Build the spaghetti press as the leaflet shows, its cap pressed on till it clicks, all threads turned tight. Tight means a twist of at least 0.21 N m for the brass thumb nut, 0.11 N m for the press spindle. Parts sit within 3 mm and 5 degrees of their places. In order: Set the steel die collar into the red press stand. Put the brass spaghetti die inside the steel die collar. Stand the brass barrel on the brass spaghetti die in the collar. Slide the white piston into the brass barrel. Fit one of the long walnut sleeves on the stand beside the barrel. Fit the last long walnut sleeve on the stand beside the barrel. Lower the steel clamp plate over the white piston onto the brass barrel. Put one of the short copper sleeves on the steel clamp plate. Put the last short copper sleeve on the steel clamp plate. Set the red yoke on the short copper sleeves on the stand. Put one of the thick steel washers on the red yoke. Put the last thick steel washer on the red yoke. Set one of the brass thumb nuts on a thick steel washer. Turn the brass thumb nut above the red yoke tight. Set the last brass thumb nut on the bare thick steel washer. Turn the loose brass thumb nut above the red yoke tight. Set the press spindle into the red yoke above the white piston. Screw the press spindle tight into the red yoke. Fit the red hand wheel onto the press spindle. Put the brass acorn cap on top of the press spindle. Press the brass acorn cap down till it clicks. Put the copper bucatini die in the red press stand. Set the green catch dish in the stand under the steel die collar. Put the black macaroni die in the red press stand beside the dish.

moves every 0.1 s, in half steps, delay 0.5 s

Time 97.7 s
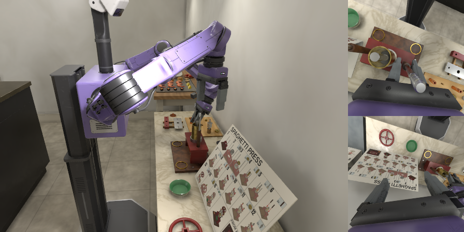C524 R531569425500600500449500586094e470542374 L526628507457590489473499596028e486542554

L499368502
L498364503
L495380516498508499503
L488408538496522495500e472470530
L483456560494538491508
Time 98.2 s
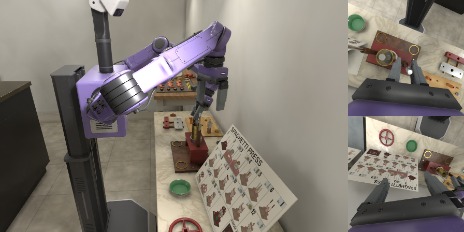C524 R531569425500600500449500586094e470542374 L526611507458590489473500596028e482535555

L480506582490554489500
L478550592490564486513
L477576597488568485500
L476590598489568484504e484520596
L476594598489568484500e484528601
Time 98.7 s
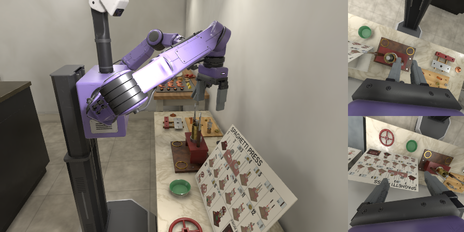C524 R531569425500600500449500586094e470542374 L525592513460591492485502599035e476527558

L476596598489568484505e483538603
L476596598489568484500
L475596597489566484505
L476596596489566484500
L476596596489566484504e464564600
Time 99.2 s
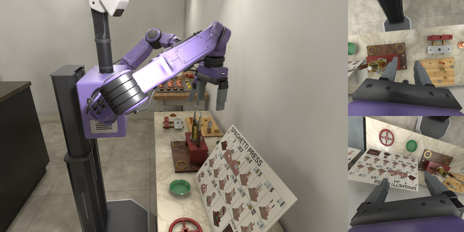C524 R531569425500600500449500586094e470542375 L521605530467594500526509596045e473529575

L477596597489566484500e457572598
L477596597489566484505e450578596
L478596595489566484500e442580589
L477596594489566484504e432580582
L477594594489566484500e425586575
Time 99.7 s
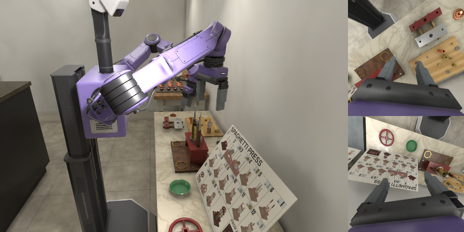C524 R531569425500600500449500586094e470542375 L516624549479598505566511574059e467538595

L477592589491564485504e420584568
L477588585491562485500
L481578568493550489500
L487564546495534492500
L494544525499518494500
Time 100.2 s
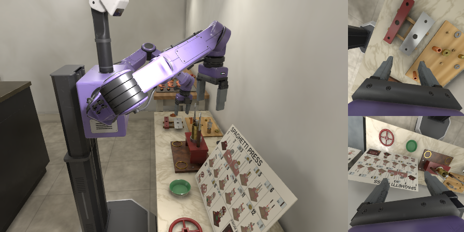C524 R531569425500600500449500586094e470542374 L512643568491600503593507537068e456554613

L498526511
hold
L499504502
hold
hold
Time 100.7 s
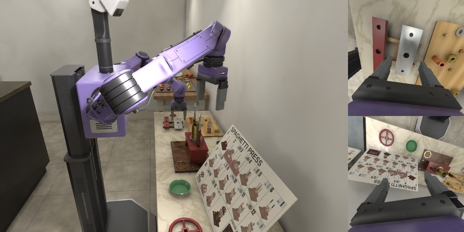C524 R530568425500600500449500586094e470542374 L508658581499600500600501506072e445566621

hold
hold
L498512503
L497522508
L497532508
L499532506
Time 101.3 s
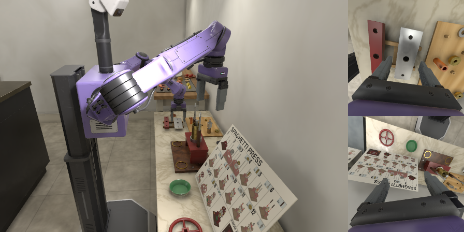C524 R531569425500600500449500586094e470542374 L508660581500600500600500505072e445567621

L499526502
L499518502
L500508500
hold
hold
L500500500500500500460
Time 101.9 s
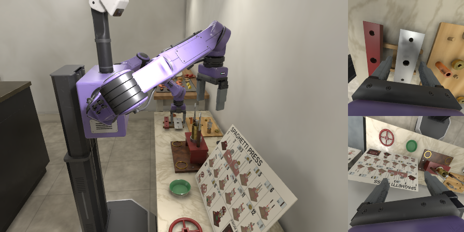C524 R531569425500600500449500586094e470542374 L508665582500600500600500505072e446568620

L500500500500500500460
L500500500500500500460
L500500500500500500490
L500500500499500502490
L500500500499500502490
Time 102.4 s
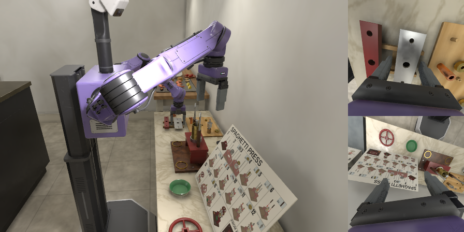C524 R531569425500600500449500586094e470542374 L508666582500600500600500505053e446568620

hold
hold
L500500500500500500500
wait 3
L500484500
L500466500
L500434500
L499406497
